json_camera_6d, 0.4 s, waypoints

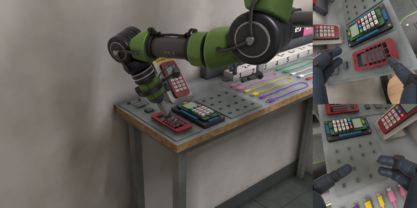R 266 -90 1232, -68 71 17, -37 -54 76, 44, tips 0 -31 129, 12 30 131, -12 30 131. L 34 -1 1071, 40 40 83, 26 82 -52, 88, tips 0 53 146, 12 -52 147, -12 -52 147. Base. Camera 534, -3 -90 -42
{"right": {"position": [0.266, -0.090, 1.232], "rotation": [-0.634, -0.455, -0.625, -0.366, -0.535, 0.761], "gripper": 0.044, "thumb": [0.000, -0.031, 0.129], "index": [0.012, 0.030, 0.131], "middle": [-0.012, 0.030, 0.131]}, "left": {"position": [0.034, -0.001, 1.071], "rotation": [0.881, -0.418, -0.221, 0.258, 0.817, -0.516], "gripper": 0.088, "thumb": [0.000, 0.053, 0.146], "index": [0.012, -0.052, 0.147], "middle": [-0.012, -0.052, 0.147]}, "base": [0.000, 0.000, 0.000]}

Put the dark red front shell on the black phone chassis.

{"right": {"position": [0.266, -0.090, 1.232], "rotation": [-0.633, -0.456, -0.626, -0.366, -0.536, 0.761], "gripper": 0.044, "thumb": [0.000, -0.031, 0.130], "index": [0.012, 0.030, 0.131], "middle": [-0.012, 0.031, 0.131]}, "left": {"position": [0.040, 0.007, 1.089], "rotation": [0.907, -0.055, -0.417, -0.264, 0.699, -0.665], "gripper": 0.074, "thumb": [0.000, 0.046, 0.146], "index": [0.012, -0.045, 0.147], "middle": [-0.012, -0.045, 0.147]}, "base": [0.000, 0.000, 0.000]}
